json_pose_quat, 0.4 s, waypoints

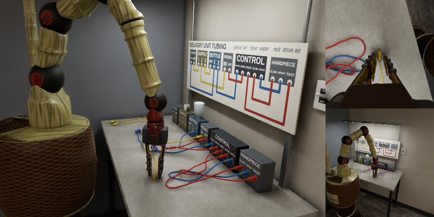R 402 -230 28, 0 0 -100, -91 41 0, 24. Base. Camera 128 -1084 516, 32 91 -26, 94 -33 2
{"arm": {"position": [0.402, -0.230, 0.028], "rotation": [0.003, 0.542, -0.841, 0.000], "gripper": 0.024}, "base": [0.000, 0.000, 0.000]}

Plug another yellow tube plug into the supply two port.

{"arm": {"position": [0.402, -0.229, 0.020], "rotation": [0.002, 0.542, -0.840, 0.002], "gripper": 0.014}, "base": [0.000, 0.000, 0.001]}
